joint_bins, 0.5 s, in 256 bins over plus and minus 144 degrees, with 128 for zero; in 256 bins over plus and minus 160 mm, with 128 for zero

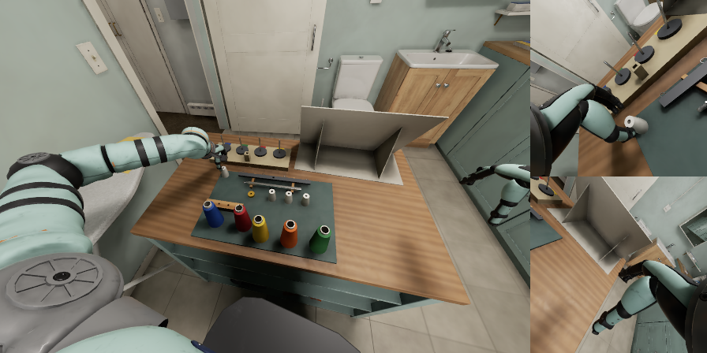R joints 102 95 -91 123 -120 61 -147, 488 -291 233, 0 0 -100, 99 15 0, 81, tips 13 -10 103, 18 89 104, 3 90 105. L joints 50 80 -54 102 67 -62 77, 544 392 75, 0 0 -100, -98 -22 0, 38, tips 13 -14 104, 18 -64 106, 3 -65 105. Torso joints 234. Base. Camera 142 31 556, 61 27 -75, 36 -93 -5

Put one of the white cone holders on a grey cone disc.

128 128 128 128 128 128 128 255 128 128 128 128 128 128 128 128 128 126 125 127 126 124 130 128 118 128 128 128 128 128 128 128 128 128 128 128 128 128
